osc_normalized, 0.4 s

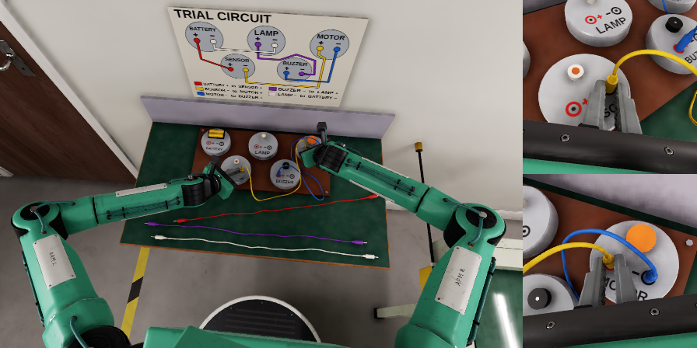R 732 -109 54, 56 32 -77, 50 -87 0, 11. L 624 113 50, 62 -52 -59, -65 -76 0, 11. Camera 167 -13 1047, 42 5 -91, 10 -100 -1

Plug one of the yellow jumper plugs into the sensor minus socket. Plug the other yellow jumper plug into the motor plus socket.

[-0.005, 0.000, -0.006, -0.001, 0.007, 0.001, 0.57, 0.005, 0.002, 0.001, 0.003, 0.004, -0.011, 0.57]
